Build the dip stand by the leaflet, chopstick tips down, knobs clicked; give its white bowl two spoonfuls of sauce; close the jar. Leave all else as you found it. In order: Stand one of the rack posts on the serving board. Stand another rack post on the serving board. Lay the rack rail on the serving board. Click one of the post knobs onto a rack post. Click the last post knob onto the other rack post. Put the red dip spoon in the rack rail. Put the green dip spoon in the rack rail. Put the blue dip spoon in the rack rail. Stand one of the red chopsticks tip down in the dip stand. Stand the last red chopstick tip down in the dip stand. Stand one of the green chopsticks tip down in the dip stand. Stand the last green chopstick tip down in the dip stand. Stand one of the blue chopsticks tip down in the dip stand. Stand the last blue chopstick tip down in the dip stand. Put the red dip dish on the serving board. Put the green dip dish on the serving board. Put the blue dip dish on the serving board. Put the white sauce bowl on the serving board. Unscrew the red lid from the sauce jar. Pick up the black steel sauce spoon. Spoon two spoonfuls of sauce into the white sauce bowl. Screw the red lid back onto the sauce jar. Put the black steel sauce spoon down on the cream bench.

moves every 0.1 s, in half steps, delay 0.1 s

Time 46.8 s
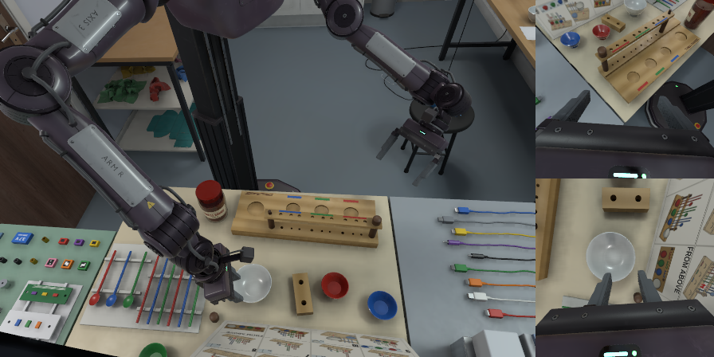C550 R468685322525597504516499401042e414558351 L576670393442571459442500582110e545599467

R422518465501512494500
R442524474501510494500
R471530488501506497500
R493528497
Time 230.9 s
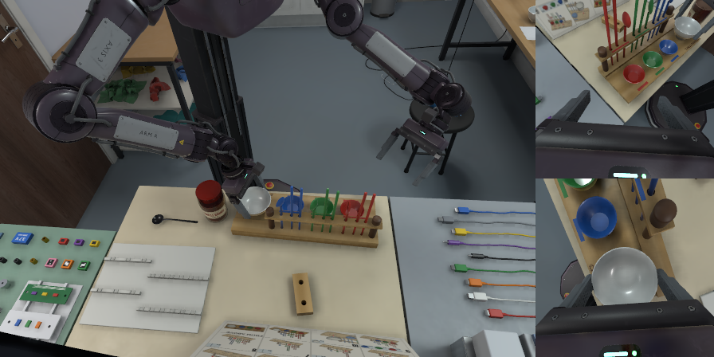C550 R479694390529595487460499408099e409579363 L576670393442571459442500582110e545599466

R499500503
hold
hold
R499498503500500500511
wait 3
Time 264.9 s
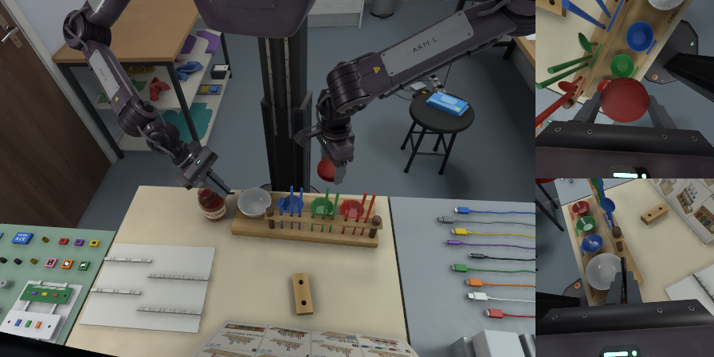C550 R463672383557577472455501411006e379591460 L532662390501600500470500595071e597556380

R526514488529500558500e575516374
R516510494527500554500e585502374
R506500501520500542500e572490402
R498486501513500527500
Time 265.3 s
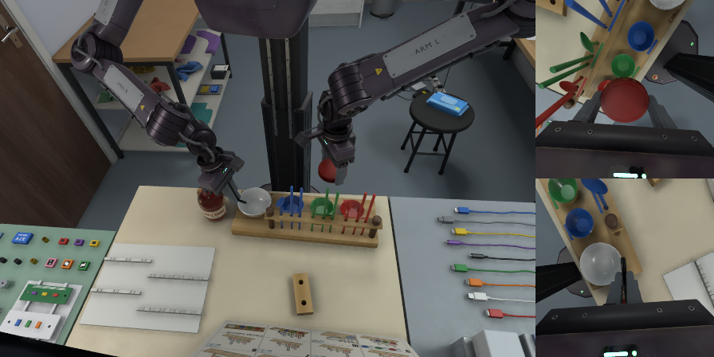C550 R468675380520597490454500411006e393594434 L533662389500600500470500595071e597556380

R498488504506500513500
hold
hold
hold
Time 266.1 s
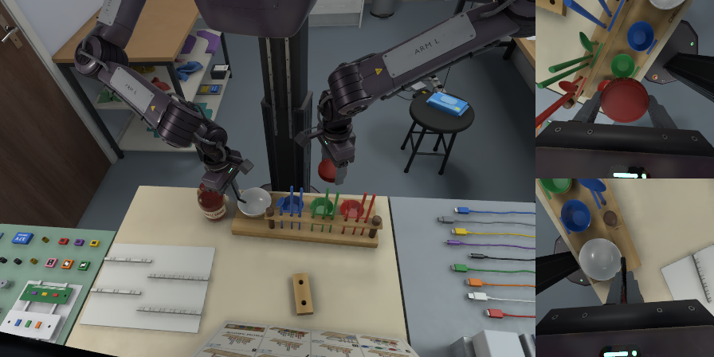C550 R468673380512599494454500411006e399592426 L533662390500600500470500595071e597556380

hold
hold
hold
hold
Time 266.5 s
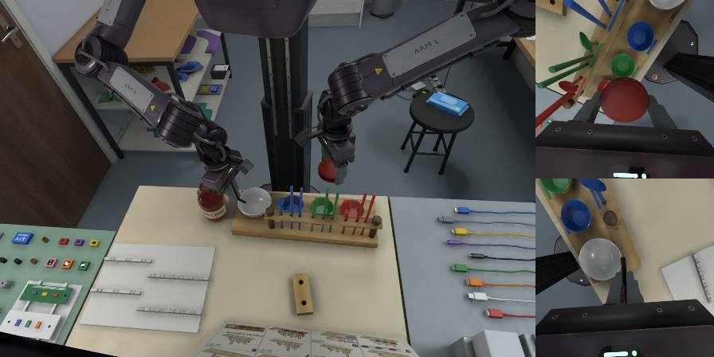C550 R468673380512599494454500411006e399592426 L533662390500600500470500595071e597556380

hold
hold
hold
hold
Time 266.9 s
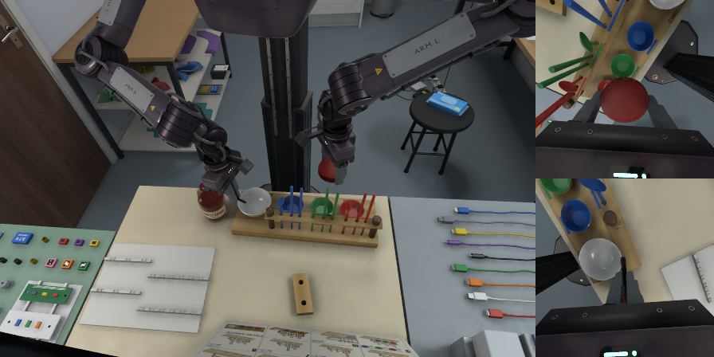C550 R468673380512599494454500411006e399592426 L533662390500600500470500595071e597556380

hold
hold
hold
hold
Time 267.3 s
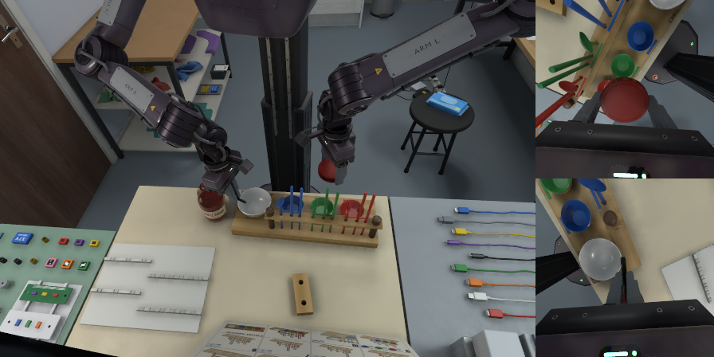C550 R468673380512599494454500411006e399592426 L533662390500600500470500595071e597556380

hold
hold
hold
hold
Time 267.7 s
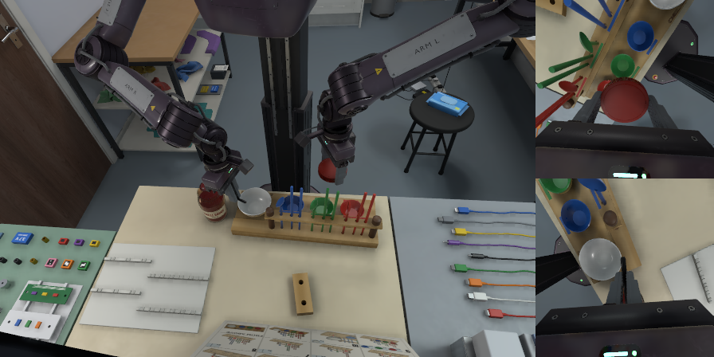C550 R468673380512599494454500411006e399592426 L533662390500600500470500595071e597556380

hold
hold
hold
hold
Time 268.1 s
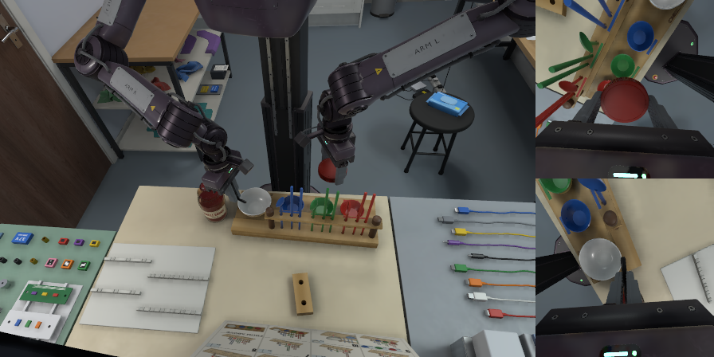C550 R468673380512599494454500411006e399592426 L533662390500600500470500595071e597556380

hold
hold
hold
hold
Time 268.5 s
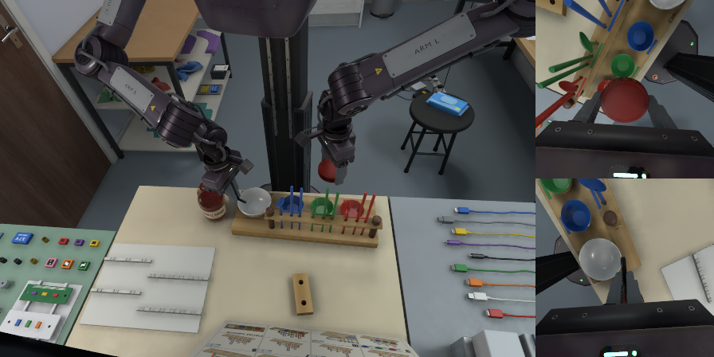C550 R468673380512599494454500411006e399592426 L533662390500600500470500595071e597556380

hold
hold
hold
hold
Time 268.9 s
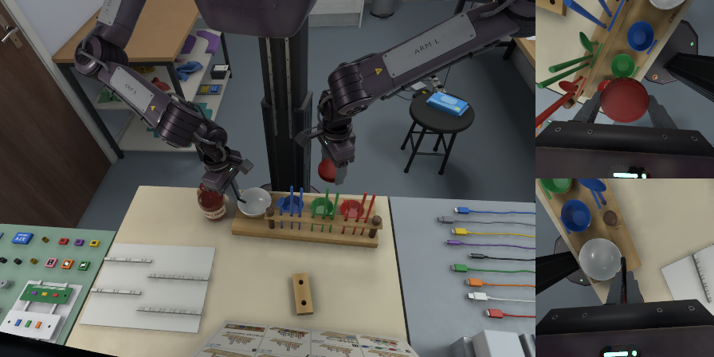C550 R468673380512599494454500411006e399592426 L533662390500600500470500595071e597556380

hold
hold
hold
hold
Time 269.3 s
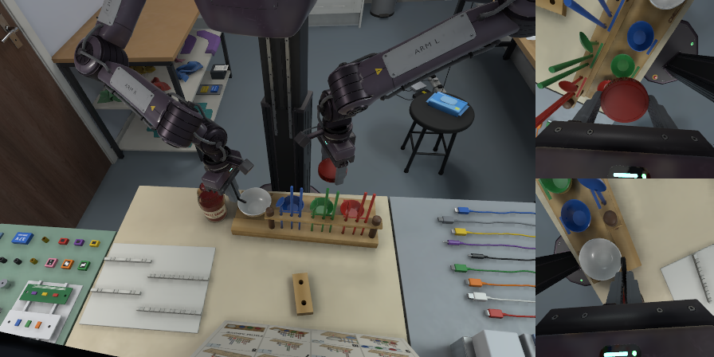C550 R468673380512599494454500411006e399592426 L533662390500600500470500595071e597556380

hold
hold
hold
hold
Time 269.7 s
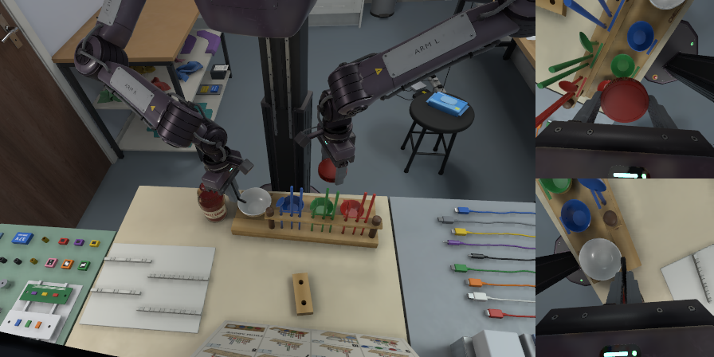C550 R468673380512599494454500411006e399592426 L533662390500600500470500595071e597556380

hold
hold
hold
hold
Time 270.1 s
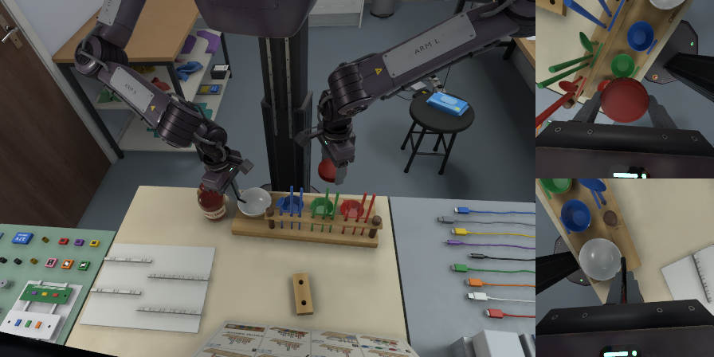C550 R468673380512599494454500411006e399592426 L533662390500600500470500595071e597556380

hold
hold
hold
hold
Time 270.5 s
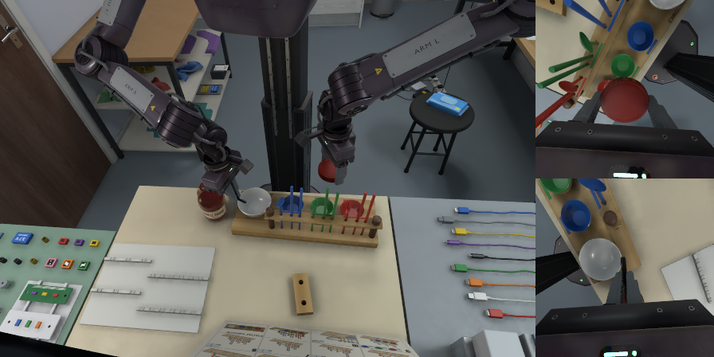C550 R468673380512599494454500411006e399592426 L533662390500600500470500595071e597556380

hold
hold
hold
hold
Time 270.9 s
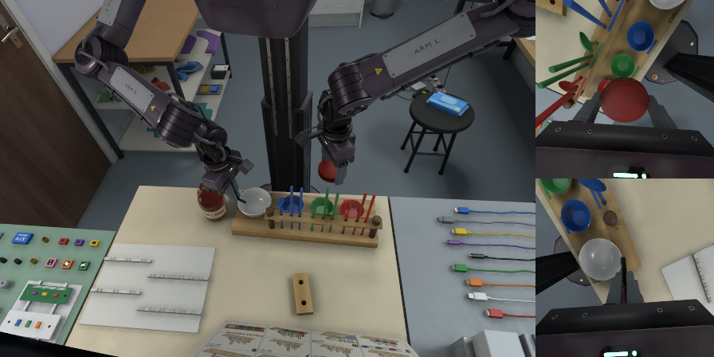C550 R468673380512599494454500411006e399592426 L533662390500600500470500595071e597556380

hold
hold
hold
hold
